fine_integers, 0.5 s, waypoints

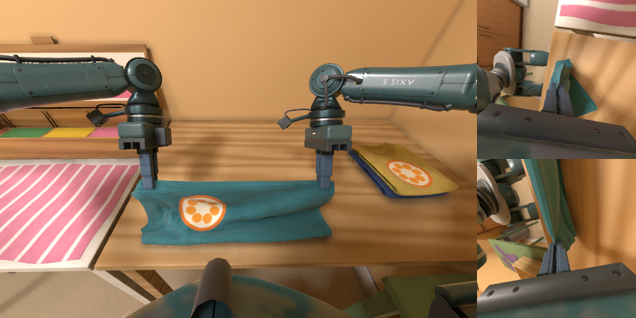R 355 -220 104, -55 3 -83, 83 -7 -55, 4. L 380 151 117, -56 4 -83, 83 -7 -56, 4. Base. Head -6 41. Camera 113 -8 401, 75 -7 -66, -10 -100 0
35462,-22013,10381,-19600,-18067,5546,372,37953,15116,11678,-19572,-17990,5559,422,0,0,0,-995,7214

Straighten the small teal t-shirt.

39205,-22279,6322,-18836,-17390,6368,555,42190,14777,6541,-18825,-17352,6374,531,3,-1,0,-999,7221
